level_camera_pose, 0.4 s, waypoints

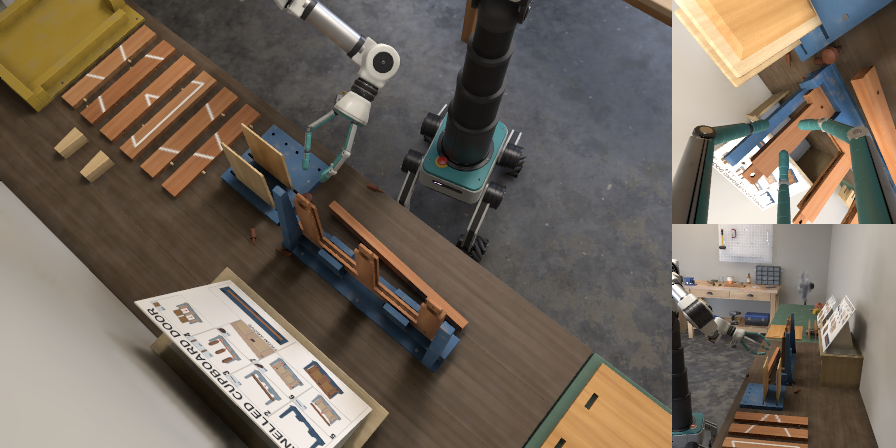R -140 1240 620, -53 45 -72, 84 34 -41, 48, tips 0 -31 200, 26 15 199, -27 15 199. Base. Camera 2255, -7 93 36, 100 8 0
R465810405447545428584534459048t500500500i500500500m500500500 B500500500

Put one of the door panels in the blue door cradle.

R457805417469573439592539501039t500503500i497499501m503499501
